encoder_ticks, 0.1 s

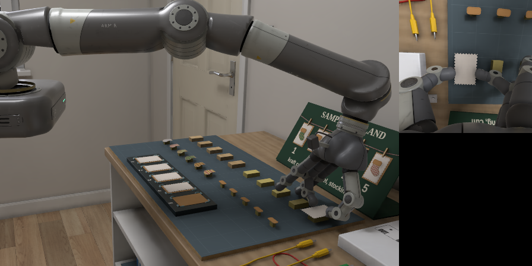R joints 4 80 -31 34 -10 103 -157, 726 -183 31, -30 -7 -95, -26 96 2, 36, tips 0 -31 158, 30 115 165, 0 29 160, -30 114 166. Torso joints 819. Base. Camera 334 -977 427, 15 95 -26, 99 -15 2
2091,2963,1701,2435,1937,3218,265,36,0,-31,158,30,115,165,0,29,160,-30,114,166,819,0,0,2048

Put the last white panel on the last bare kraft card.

2071,2915,1704,2516,1945,3181,270,21,0,-30,158,30,117,163,0,25,159,-30,118,162,819,0,0,2048
